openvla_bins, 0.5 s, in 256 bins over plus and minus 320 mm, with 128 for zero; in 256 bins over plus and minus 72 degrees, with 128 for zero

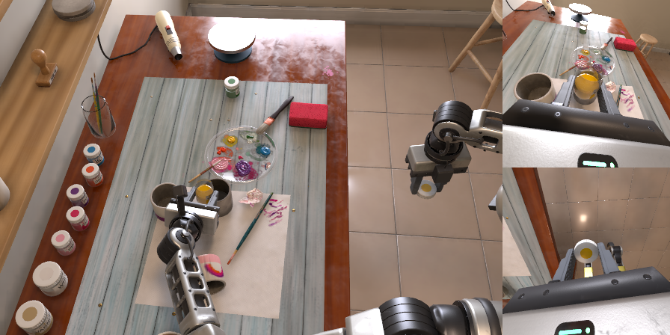R 375 41 1121, 4 59 80, 100 -9 2, 42. L -110 63 1226, 19 -46 87, 98 17 -12, 41. Camera 1138, -4 -59 -80

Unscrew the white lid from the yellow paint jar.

128 128 128 128 128 128 74 95 129 133 106 110 133 73
